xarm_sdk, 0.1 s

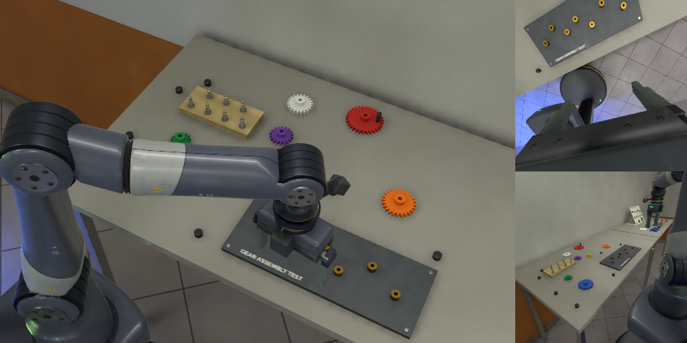R 308 -323 281, 0 0 -100, 0 -100 0, 110. Base. Camera -153 -591 1177, 50 37 -78, 59 -81 0
arm.set_servo_cartesian([308.0, -323.1, 281.2, -180.0, 0.0, 0.0])
arm.set_gripper_position(850)
base.move(0.0, 0.0, 0.0)

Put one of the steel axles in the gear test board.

arm.set_servo_cartesian([308.1, -323.0, 281.2, -180.0, 0.0, 0.0])
base.move(34.2, -36.4, 2.5)
